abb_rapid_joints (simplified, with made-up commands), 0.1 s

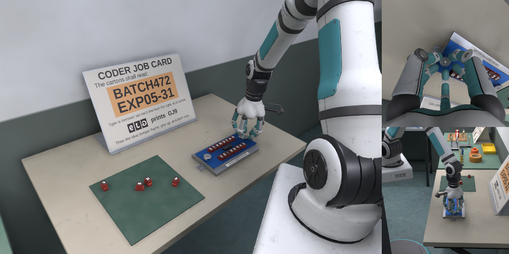R joints 60 30 113 0 37 -102, 308 -420 50, 0 0 -100, 73 68 0, 32, tips 0 -24 147, 22 -7 146, 14 19 146, -14 19 147, -23 -7 147. Torso joints 701. Camera 174 427 604, 33 -77 -55, -90 -43 6
MoveAbsJ [59.5,30.1,112.5,0.1,37.4,-102.3], v10, fine, tool0;
g_MoveTo 31.5;
Set_thumb [0.0,-23.6,146.7];
Set_index [22.2,-7.2,146.3];
Set_middle [14.2,18.9,146.3];
Set_ring [-14.2,19.4,146.9];
Set_little [-22.7,-7.3,147.0];
Set_torso [701.0];

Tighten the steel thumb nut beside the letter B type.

MoveAbsJ [59.5,30.3,112.5,0.0,37.2,-128.2], v10, fine, tool0;
g_MoveTo 31.9;
Set_thumb [0.0,-23.4,146.6];
Set_index [22.3,-7.1,146.3];
Set_middle [14.5,19.1,146.7];
Set_ring [-14.3,20.2,146.5];
Set_little [-22.5,-7.2,147.2];
